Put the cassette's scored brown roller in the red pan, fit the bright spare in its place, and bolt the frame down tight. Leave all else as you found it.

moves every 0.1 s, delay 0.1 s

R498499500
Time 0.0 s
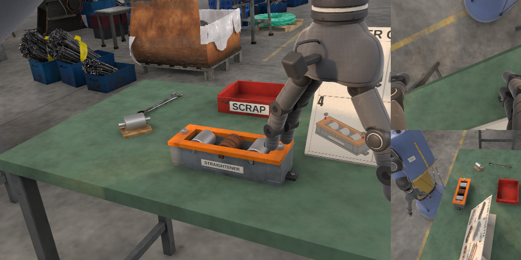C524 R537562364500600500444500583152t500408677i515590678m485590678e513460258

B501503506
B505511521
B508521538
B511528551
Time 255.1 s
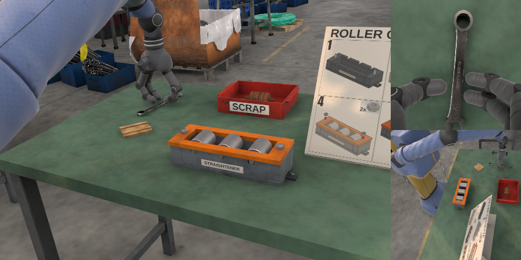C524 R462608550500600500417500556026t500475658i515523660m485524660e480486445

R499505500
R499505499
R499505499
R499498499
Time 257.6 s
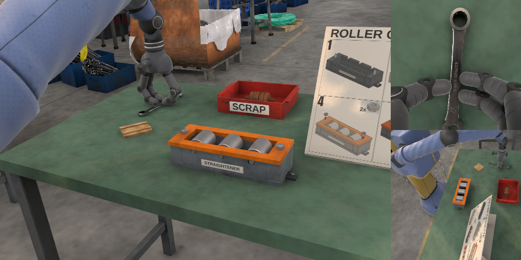C524 R462610550500600500417500556011t500482659i515515660m485515660e481487445

R499497500
hold
R498496499
R498493499
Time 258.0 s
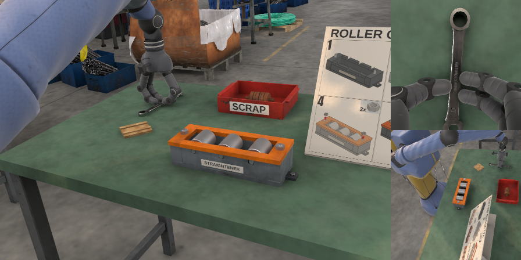C524 R462609550500600500417500556010t500482659i515515660m485515661e480487445

R499489499t500505497i500496498m500495498
R499486500500494500500
R499483500500487500500t500506497i500495498
R499476500500476500500i500494497m500494497
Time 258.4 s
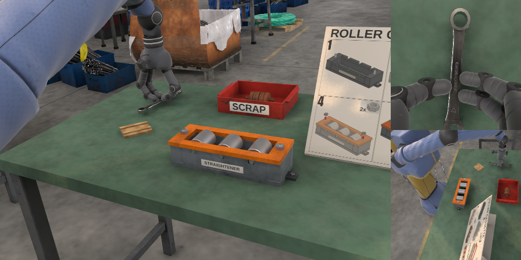C524 R462606550500600500415500553010t500482659i515515660m485515661e480484445

R499471499500466500500e482474495
R500468497500457500500t500507496m500493497e478469492
R500468494500451500500e478467490
R503472488500448500500e484467484
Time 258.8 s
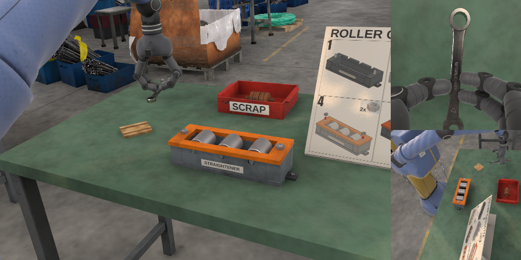C524 R462595550500600500400500509010t500482659i515515661m485515661e473473442

R506478480500447500500e489467481
R508487471500447500500e495469477
R510492465500448500500e498470474
R511496461500447500500e497471473
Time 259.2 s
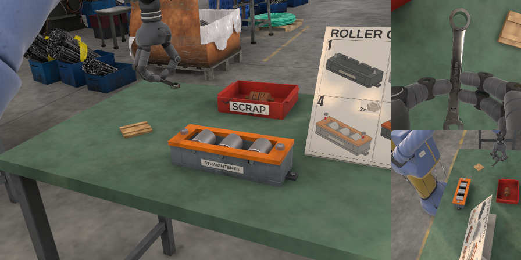C524 R464587542500600500422500437010t500482659i515515661m485515661e468458433

R510497460500447500500e495472475
R510498461500447500500e492474477
R511498461500447500500e489476478
R510498463499450501500e489480481
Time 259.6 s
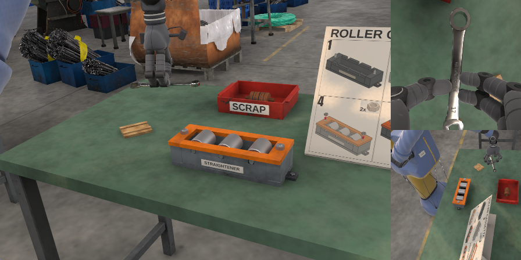C524 R469586526501600500490501401010t500482659i515515661m485515661e464444421

R509497465499453500500e498484481
R508498466500454500500e509489481
R509499465500454500500e515492479
R510499464499455500500e518493478
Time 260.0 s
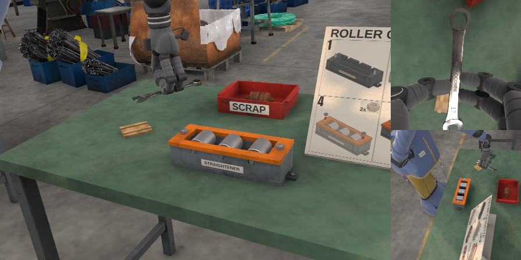C524 R473586510501600500557500418010t500482659i515515661m485515661e463436411

R510500461499455500500e520494475
R510500462499456500500e523496474
R507501471499459500500e528502479
R504503482499465500500e532509488
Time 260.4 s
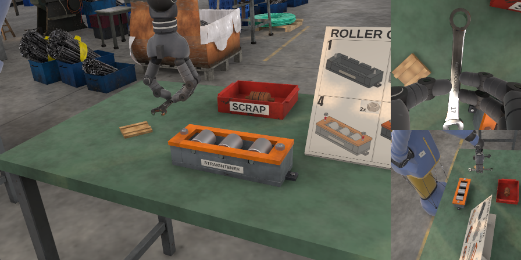C524 R477587494500600500596500471010t500482659i515515661m485515661e471433399

R502508490499475500500e530513495
R500510494499486500500e524515500
R499511498e520515503
R499508499500499499500t500508496i500493497m500493496e515512505
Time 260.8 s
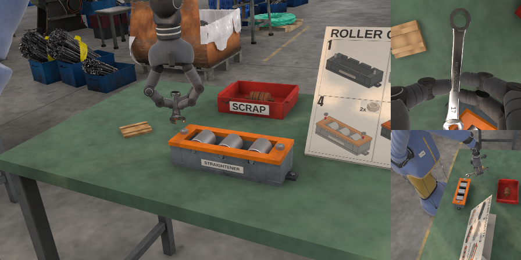C524 R479590489500600500600501509010t500482659i515515661m485515661e482437395

R498504500
hold
hold
hold
